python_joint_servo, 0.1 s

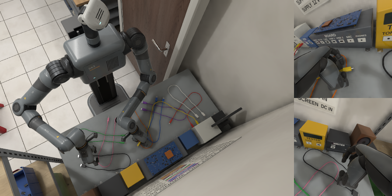R joints -4 61 0 119 -134 70 -124, 486 -283 137, 2 26 -97, 91 -41 -9, 13, tips 17 26 108, 26 67 109, 6 44 75, -13 40 67. L joints 28 11 -58 88 -7 -90 107, 544 -14 18, 9 -18 -98, -77 -64 5, 10, tips 17 -28 108, 26 -65 108, 6 -44 75, -13 -40 66. Torso joints 748. Base. Camera 674 -149 1342, -26 25 -93, 53 84 7
right.servo_j([-0.073, 1.062, 0.004, 2.085, -2.344, 1.224, -2.170])
right.gripper.move(0.013)
right.move_thumb(0.017, 0.026, 0.108)
right.move_index(0.026, 0.067, 0.109)
right.move_middle(0.006, 0.044, 0.075)
right.move_ring(-0.013, 0.040, 0.067)
left.servo_j([0.485, 0.198, -1.015, 1.528, -0.115, -1.567, 1.861])
left.gripper.move(0.010)
left.move_thumb(0.017, -0.028, 0.108)
left.move_index(0.026, -0.065, 0.108)
left.move_middle(0.006, -0.044, 0.075)
left.move_ring(-0.013, -0.040, 0.066)
torso.move(0.748)
base.move(0.000, 0.000, 0.000)

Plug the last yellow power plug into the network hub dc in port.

right.servo_j([-0.074, 1.062, 0.004, 2.084, -2.344, 1.222, -2.171])
right.move_index(0.026, 0.066, 0.109)
left.servo_j([0.511, 0.171, -1.032, 1.461, -0.101, -1.590, 1.891])
left.gripper.move(0.011)
left.move_thumb(0.017, -0.027, 0.108)
left.move_index(0.025, -0.065, 0.108)
left.move_middle(0.006, -0.044, 0.074)
left.move_ring(-0.013, -0.041, 0.066)
